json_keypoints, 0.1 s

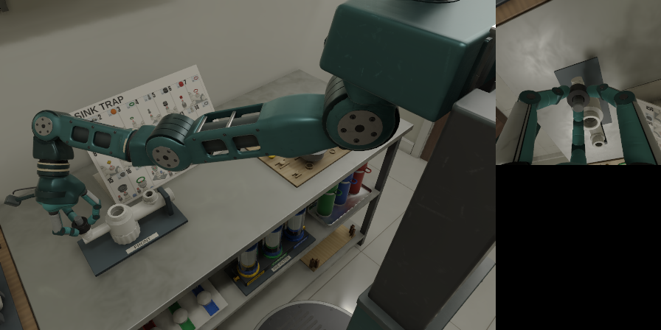R 491 411 134, 0 -2 -100, 67 -74 1, 32, tips 0 -24 152, 21 12 152, -21 12 152. Base. Camera -164 406 783, 58 -45 -68, -62 -78 -2
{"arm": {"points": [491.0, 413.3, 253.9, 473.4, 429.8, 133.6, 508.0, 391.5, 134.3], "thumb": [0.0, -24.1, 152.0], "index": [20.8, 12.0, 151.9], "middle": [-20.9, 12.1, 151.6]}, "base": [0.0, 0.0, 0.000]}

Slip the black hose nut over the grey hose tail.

{"arm": {"points": [491.0, 413.4, 248.8, 478.5, 424.4, 128.6, 503.0, 397.2, 129.1], "thumb": [0.0, -16.8, 149.5], "index": [11.0, 5.7, 147.6], "middle": [-11.1, 5.2, 146.9]}}
